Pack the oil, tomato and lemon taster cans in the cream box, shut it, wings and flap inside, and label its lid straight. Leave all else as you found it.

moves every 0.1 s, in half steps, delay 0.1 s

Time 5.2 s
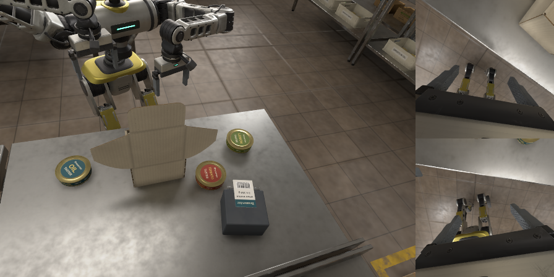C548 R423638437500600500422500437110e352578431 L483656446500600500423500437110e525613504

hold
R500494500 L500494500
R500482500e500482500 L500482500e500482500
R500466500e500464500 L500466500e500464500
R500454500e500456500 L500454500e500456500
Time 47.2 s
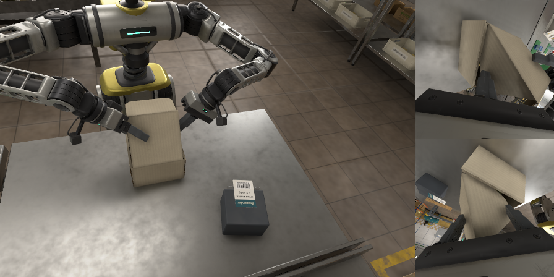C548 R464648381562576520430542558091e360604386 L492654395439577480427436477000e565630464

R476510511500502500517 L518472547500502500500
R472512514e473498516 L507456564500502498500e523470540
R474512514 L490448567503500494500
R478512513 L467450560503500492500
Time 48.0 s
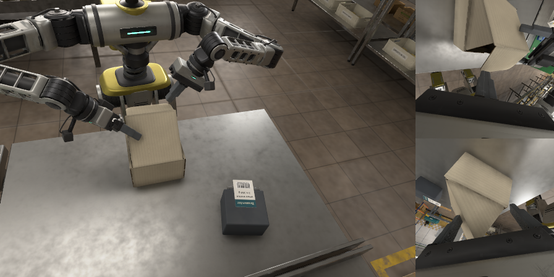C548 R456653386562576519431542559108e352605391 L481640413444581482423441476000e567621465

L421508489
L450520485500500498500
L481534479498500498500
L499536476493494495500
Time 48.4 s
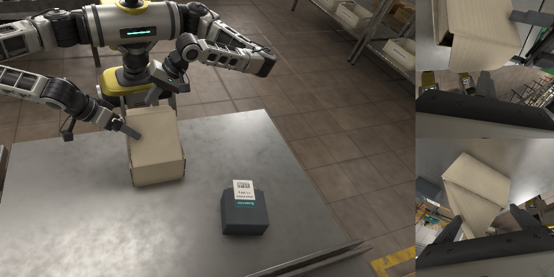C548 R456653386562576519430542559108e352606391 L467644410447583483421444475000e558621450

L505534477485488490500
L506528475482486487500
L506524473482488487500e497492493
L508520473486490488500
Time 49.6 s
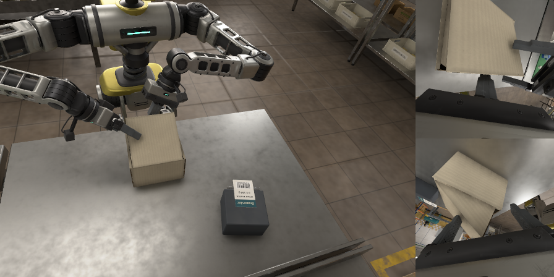C548 R455657389562576519431542559110e351607392 L468656401461584462417450474000e556623448

hold
hold
hold
R499506504 L497498510507504505500
R499510506 L495496518515510508500
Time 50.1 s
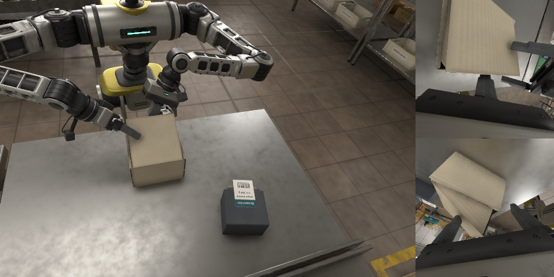C548 R455657390562576519431542559110e350607393 L468656401461584462417450474000e556623448

R499516510 L503490525519514509500
R496520512 L512480528519510509540
R496524512 L536474517511494508540
R496526512 L557476498501480504540
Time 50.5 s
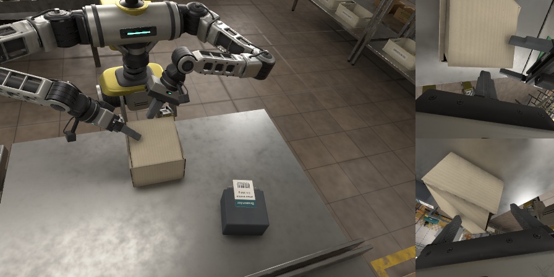C548 R455660392562576519431542559110e350608393 L469653406453585476419448474012e558622450

R497524510 L570486480495470503520
R497520506 L575496466495466505500
R499516504 L577502458495466505500
R500510502 L575506454493466505500
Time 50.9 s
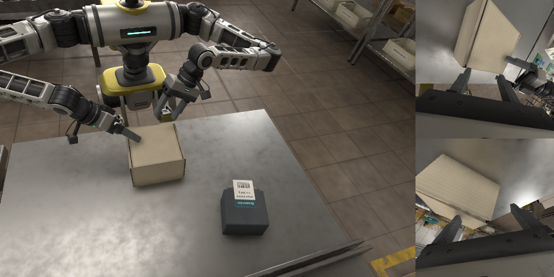C548 R454665394562576519431542559110e350610393 L484650403456583466428445459060e565621462

R500504500 L575506454493466505500
R498496498502502502460 L575506454495464505500
R490472488508508503460 L575506452495464505500
R484448471512516504460 L577506452493466505500
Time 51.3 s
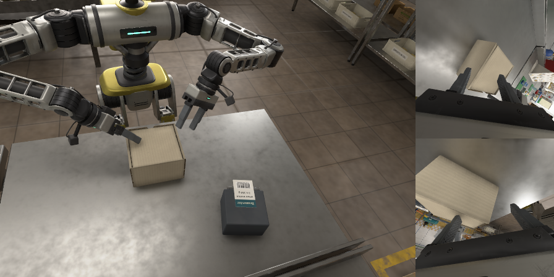C548 R454666394562576519431541559109e350610393 L500651393463580452443440444060e569623470

R492446444515520506460 L577506454493466505500
R503452422519522507460e520476485 L577506456495464505500
R508460414520522505461 L577508454495466505500
R509468422516520504500 L577506454493466505500
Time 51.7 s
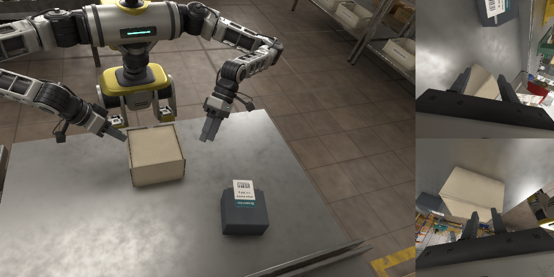C548 R452655383561577519439531573029e350606393 L517652383474576440462435434060e570624475

R507476438514518504500 L577506456493464505500
R504480454510514503500 L575506456493466505500e499498496
R504490474 L571510456495466505500
L565512455495468505500
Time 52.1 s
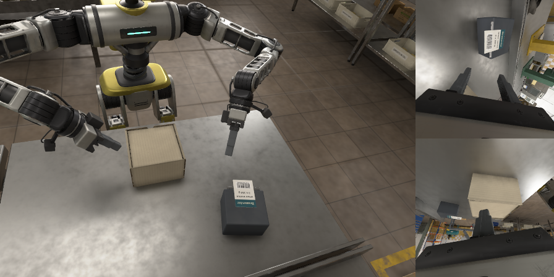C548 R453649368561576520448521583000e355604389 L534654373488572432483431430060e570625475

L546518460495474503500
L529520468496480501500
L513514482498488502500
L503504492
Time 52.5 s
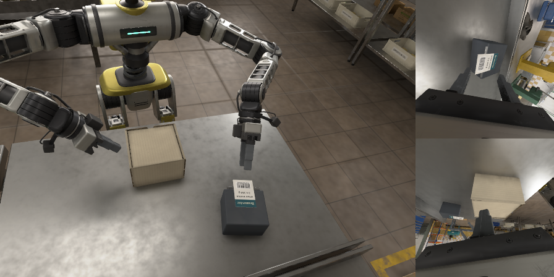C548 R454649367561577519449520583000e355604389 L545658364500570429500429430060e568627471

hold
hold
L495512491500496500500
L495524481500494500500
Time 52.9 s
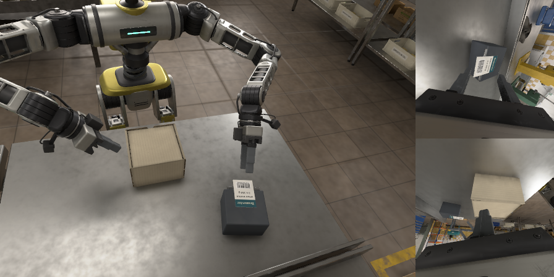C548 R454649367561577519449521583000e355604389 L546658363501570428501428430060e568627470

L495528477
L499524478
L501522480
L501518482
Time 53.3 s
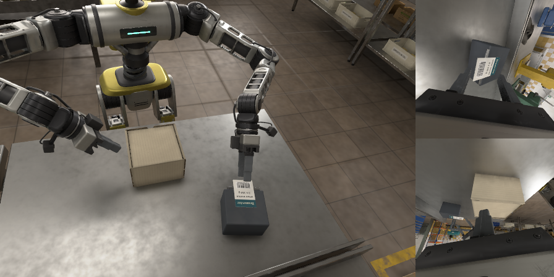C548 R454649367561577519449521583000e355604389 L545663358503570428503428430060e566630466

L502510488
L501504496
hold
L498500502500500500460
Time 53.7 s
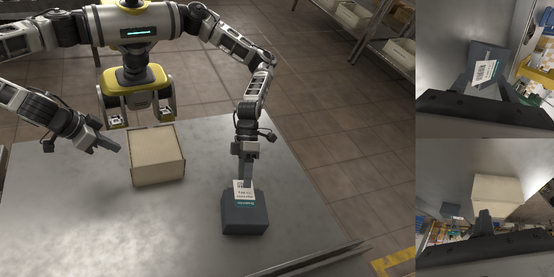C548 R454649367561577519449521583000e355604389 L545666356503570428503428430060e564631464

L500500500500500500460
L502500500500500500460
L500500500500500500476
hold
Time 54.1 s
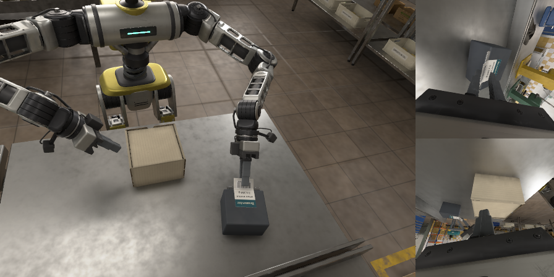C548 R454649367561577519449521583000e355604389 L545666356503570428503428430015e564631464

hold
hold
hold
L500472500
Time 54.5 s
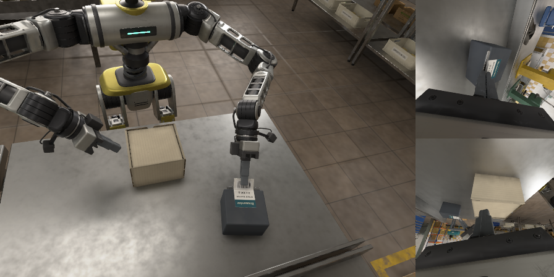C548 R454649367561577519449521583000e355604389 L545666356503570428503428430000e564631464

L500446500
L500434500
L496434501
L474440510498496500500
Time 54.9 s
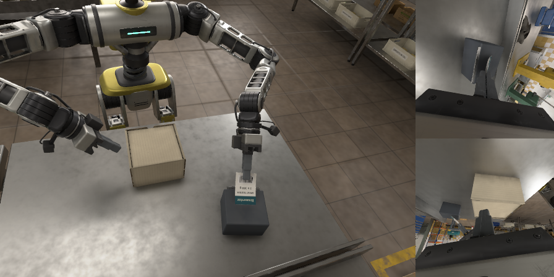C548 R454649367561577519449521583000e355604389 L545657356503570428503428430000e565627463

L446448523498492500500
L425464532496490499500
L412482536496492499500
L408490539496492499500
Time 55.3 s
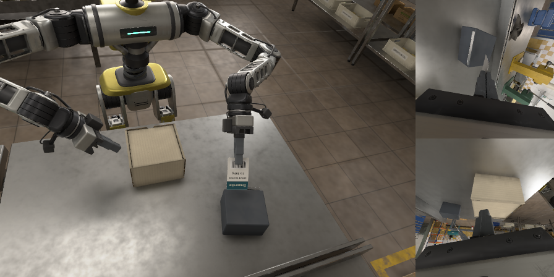C548 R454649367561577519449521583000e355604389 L537646359506569427506427432000e565624462

L408490539498490500500
L408492539498490500500
L408492539496492499500
L408490539496492499500
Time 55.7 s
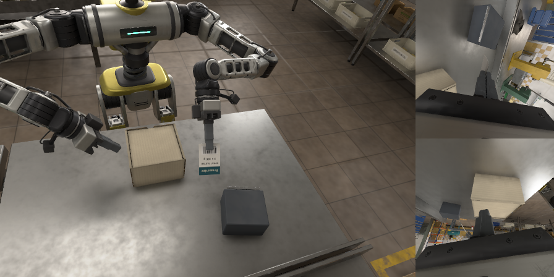C548 R454649367561577519449520583000e355604389 L514643369512566426510425435000e561625455

L408490539498490500500
L406490539498490500500e439478431
L408492537496492499500e441452435
L416496535496492499500e438442441
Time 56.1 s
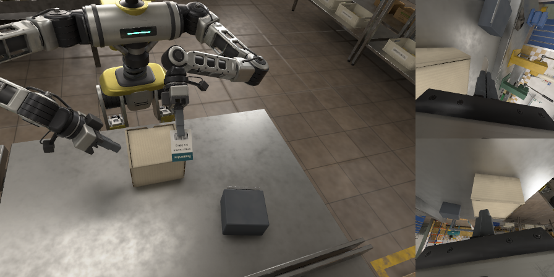C548 R454649367561577519449520583000e355604389 L493641378517564425515423438000e550624441

L427504532498492500500e435448448
L446516525500494500500e450464465
L466524515500496500500e465474477
R500500500 L485518506e483484490
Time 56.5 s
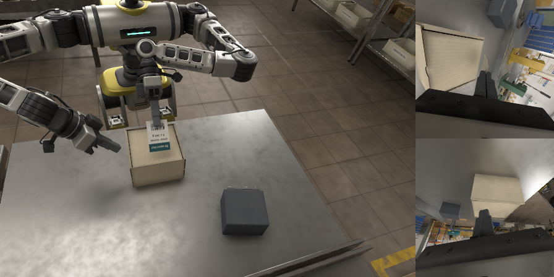C548 R454649367561577519449520583000e355604389 L477642385522562425518422440000e537613430

L496506501500500500500e496496497
Le500500500
hold
R504500501 L500502498
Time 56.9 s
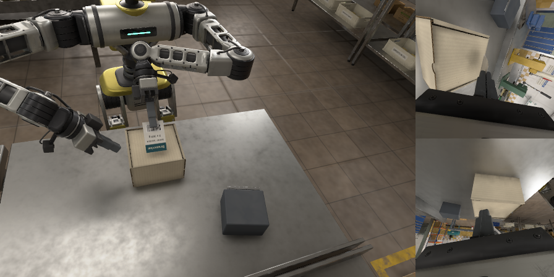C548 R454649367561577519449521583000e355604389 L475644385523562425518421441000e535611429

R526504504 L503514492e502494500
R549510509 L504526488e500486500
R569516514 L502530498500498500500e496478499
R581516515e563500469 L497532510e491478495
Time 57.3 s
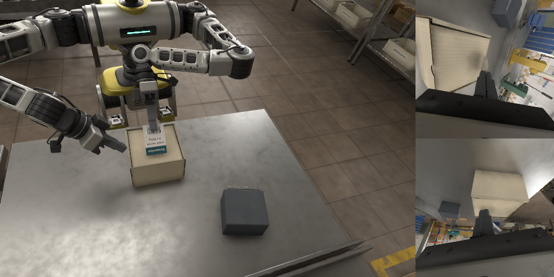C548 R459650368561577519448521583000e359603387 L476647384523562425518421441000e535610429

R581514516 L494530515e489482494
R573516514 L496530514e491478495
R556526516 L496536512e489482494
R538530514 L497530508e484484496
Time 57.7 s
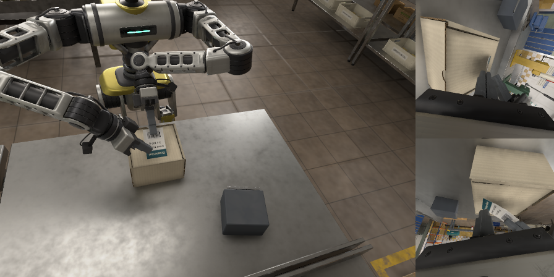C548 R476654372561577519448520583000e374602380 L475654387523562425518421441000e533605428

R519528507 L499516504e490488499
R506524503
R500512500
L500500500500500500512
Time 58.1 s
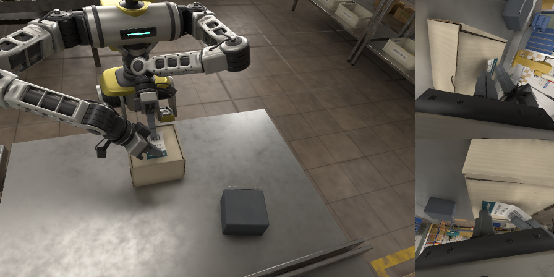C548 R482659374561577519449521583000e378605379 L475658387523562425518421441000e531603428

R500508500
hold
hold
L500502500
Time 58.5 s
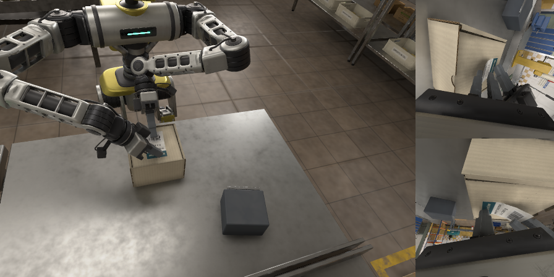C548 R482660374562576519449521583000e378605379 L475658388523562425518421441012e531603428

hold
hold
hold
L496498512
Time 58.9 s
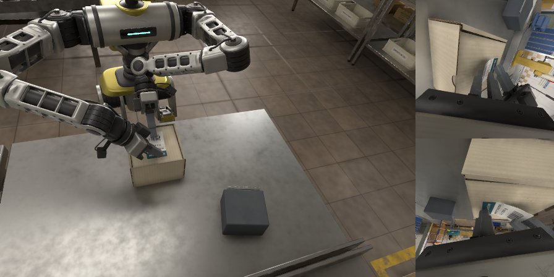C548 R482660374562576519449521583000e378605379 L475658388523562425518421441012e531603428

L492498525e491484495
L491496533e478468495
R500506500 L495490534500500500540e478462499
R500496502 L516474527502500500540e510462514
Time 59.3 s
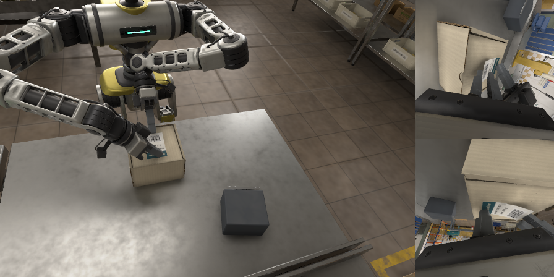C548 R482660374562576519449521583000e378605378 L473657392523562425518421441012e528599427

R497486506 L545452512502500500540
R492486527 L561434499500500500540
R485496546 L566424489500500500540
R489512535 L565420483500500500527
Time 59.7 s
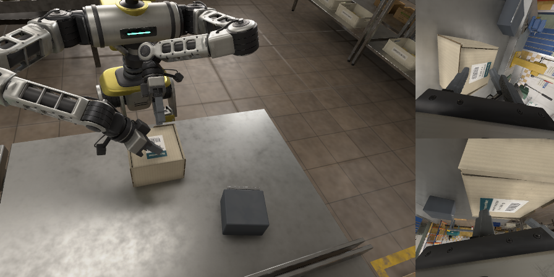C548 R481658376561577519449520583000e377604379 L481648396523562425518422441083e537590433

R496522514 L566420479
R500516502502500500500 L570424476
R500506500 L576432474
R500496500 L586458476
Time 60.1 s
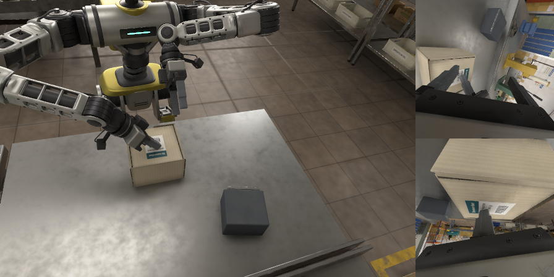C548 R479660381562576519449521583000e375604379 L496630391523562425518422441110e552583450

R497486506 L592490481e552520572
R492486527 L584532492
R488498545 L569566500
R489512535 L552582501
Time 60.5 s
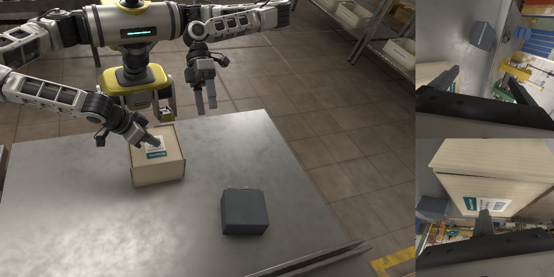C548 R478658383561577519449520583000e374602380 L515628388523562425518422441110e564587466

R494520513 L537576495
R500516502 L508550483
L485524476
L482508481
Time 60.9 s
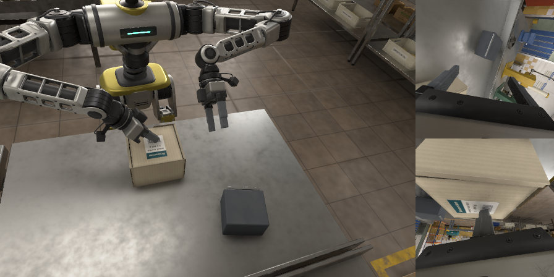C548 R477660388562576519449520584000e373603380 L523643386523562425518421441110e568597469

hold
hold
hold
R490478497
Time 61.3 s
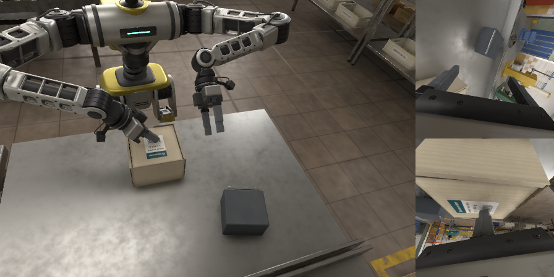C548 R477660388562576519449520584000e373603380 L520644384523562425518421441110e567598465

R477450493500500502518e476476513
R452438485e448478525
R424448477500500500540e428494536
R409466469500500500540
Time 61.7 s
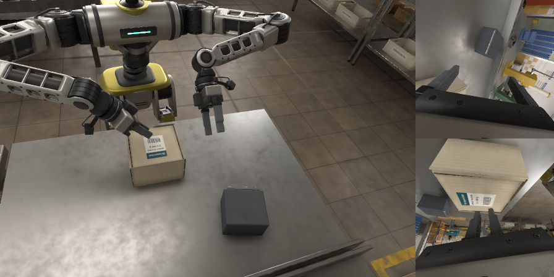C548 R469650385561577519449520584033e367600383 L520644384523562425518421441110e567598465

R406480466500500500540
R413488472500498500534
R423490475500498500523
R438494479
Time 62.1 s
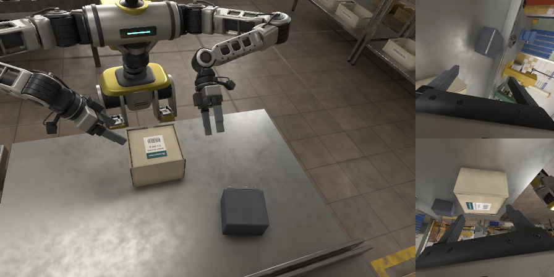C548 R450646379562576519449521583106e350603394 L520644384523562425518421441110e567597465

R454496483
R475498490
hold
hold
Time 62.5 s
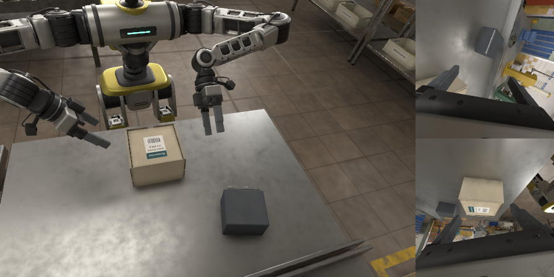C548 R441645376562576519449521583110e344605399 L520644384523562425518422441110e567597465

hold
R500500500
hold
hold
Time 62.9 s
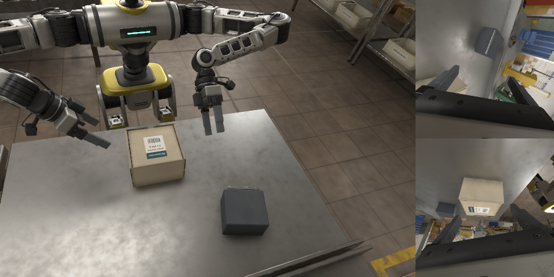C548 R441645376561577519449520583110e344605399 L520644384523562425518422441110e567597465

hold
hold
hold
hold
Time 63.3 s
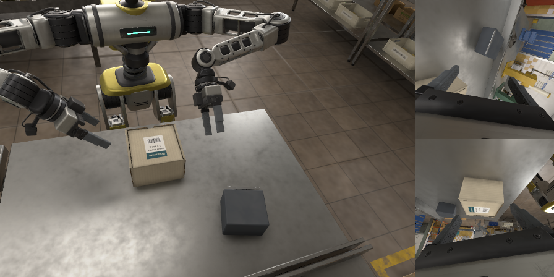C548 R441645376561577519449520583110e344605399 L520644384523562425518422441110e567597465

done
